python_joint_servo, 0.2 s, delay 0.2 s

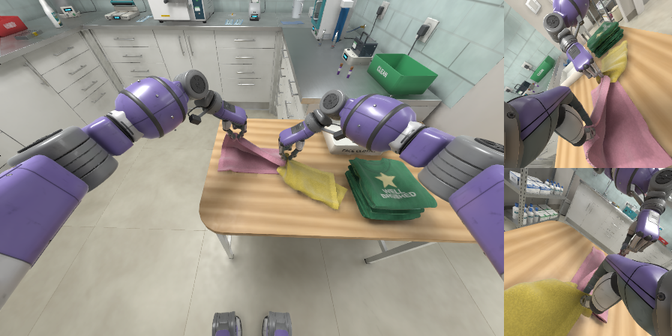R joints 93 34 -75 64 108 -68 -71, 566 -128 859, 0 0 -100, -1 100 0, 0, tips 15 37 123, 16 55 124, 7 45 63, -10 43 56. L joints 94 25 -66 64 89 -62 -56, 627 55 907, 17 2 -98, -14 99 0, 0, tips 15 -38 123, 16 -56 123, 7 -45 63, -10 -43 56. Torso joints 433. Base. Head 0 52. Camera 161 0 1309, 62 0 -78, 0 -100 0
right.servo_j([1.619, 0.600, -1.317, 1.126, 1.876, -1.179, -1.235])
right.gripper.move(0.000)
right.move_thumb(0.015, 0.037, 0.123)
right.move_index(0.016, 0.055, 0.124)
right.move_middle(0.007, 0.045, 0.063)
right.move_ring(-0.010, 0.043, 0.056)
left.servo_j([1.632, 0.431, -1.158, 1.121, 1.559, -1.085, -0.976])
left.gripper.move(0.000)
left.move_thumb(0.015, -0.038, 0.123)
left.move_index(0.016, -0.056, 0.123)
left.move_middle(0.007, -0.045, 0.063)
left.move_ring(-0.010, -0.043, 0.056)
torso.move(0.433)
base.move(0.000, 0.000, 0.000)
head.move(-0.002, 0.902)

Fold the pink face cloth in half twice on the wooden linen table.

right.servo_j([1.610, 0.603, -1.317, 1.133, 1.873, -1.171, -1.235])
right.move_thumb(0.016, 0.046, 0.120)
right.move_index(0.018, 0.047, 0.121)
left.servo_j([1.609, 0.424, -1.154, 1.069, 1.600, -1.109, -1.067])
left.move_thumb(0.016, -0.044, 0.121)
left.move_index(0.017, -0.051, 0.122)
left.move_ring(-0.010, -0.042, 0.056)
